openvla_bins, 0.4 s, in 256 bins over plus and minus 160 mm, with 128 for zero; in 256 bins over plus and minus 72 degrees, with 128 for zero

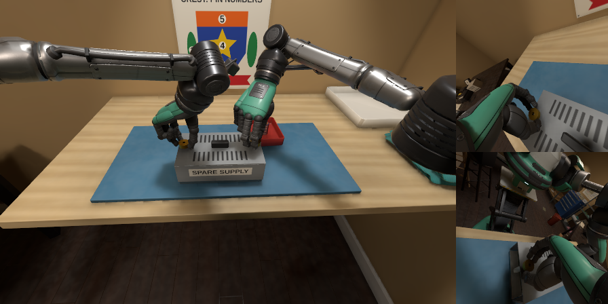R 70 -32 481, -2 76 65, -53 54 -65, 25, tips 15 27 124, 24 67 125, 6 65 125, -10 40 66, -22 39 60. L -110 -25 476, 0 76 65, 86 33 -39, 25, tips 15 -26 124, 24 -66 125, 6 -67 125, -10 -40 66, -22 -40 59. Base. Head -3 33. Camera 392, 1 -76 -65

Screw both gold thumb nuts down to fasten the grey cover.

128 128 128 128 158 153 58 128 128 128 128 126 128 128 127 128 128 128 128 128 128 128 128 128 128 128 158 153 15 128 120 126 127 132 127 128 132 127 128 128 126 129 128 126 128 128 128 128 128
